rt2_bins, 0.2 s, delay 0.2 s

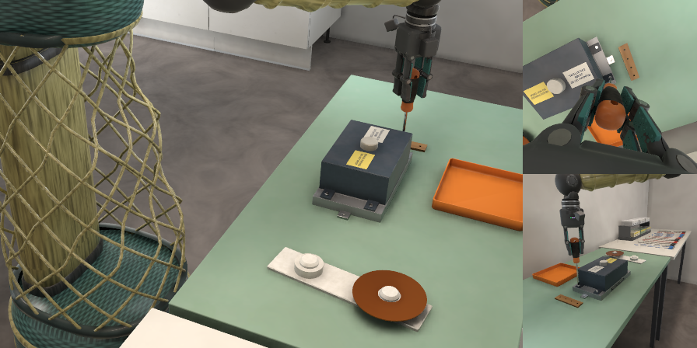R 833 93 1010, 0 1 -100, 65 76 1, 30. Camera 1088 -1362 1701, -32 78 -54, 92 40 3

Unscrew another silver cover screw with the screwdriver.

0 128 128 128 127 127 163 207
